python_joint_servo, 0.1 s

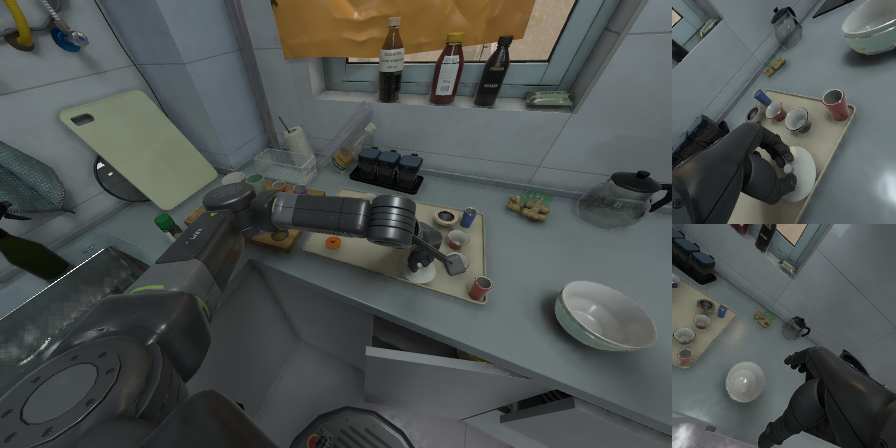R joints 114 63 -67 121 83 -98 56, 444 -257 1054, 0 0 -100, 100 0 0, 96, tips 15 -12 123, 21 106 124, 4 106 125, -13 107 122, -28 104 102. L joints 84 38 -80 119 48 -77 61, 487 68 829, 1 0 -100, -94 34 -1, 15, tips 15 -30 124, 24 -60 126, 6 -60 125, -10 -40 66, -21 -39 60. Torso joints 187. Base. Head 32 37. Camera 145 44 1273, 58 42 -70, 52 -85 -8
right.servo_j([1.982, 1.102, -1.167, 2.115, 1.449, -1.704, 0.971])
right.gripper.move(0.096)
right.move_thumb(0.015, -0.012, 0.123)
right.move_index(0.021, 0.106, 0.124)
right.move_middle(0.004, 0.106, 0.125)
right.move_ring(-0.013, 0.107, 0.122)
right.move_little(-0.028, 0.104, 0.102)
left.servo_j([1.471, 0.670, -1.393, 2.080, 0.837, -1.350, 1.069])
left.gripper.move(0.015)
left.move_thumb(0.015, -0.030, 0.124)
left.move_index(0.024, -0.060, 0.126)
left.move_middle(0.006, -0.060, 0.125)
left.move_ring(-0.010, -0.040, 0.066)
left.move_little(-0.021, -0.039, 0.060)
torso.move(0.187)
base.move(0.000, 0.000, 0.000)
head.move(0.550, 0.644)

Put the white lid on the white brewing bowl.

left.servo_j([1.469, 0.670, -1.395, 2.080, 0.837, -1.351, 1.069])
left.gripper.move(0.011)
left.move_thumb(0.015, -0.029, 0.125)
left.move_index(0.024, -0.054, 0.126)
left.move_middle(0.006, -0.055, 0.125)
left.move_ring(-0.010, -0.041, 0.066)
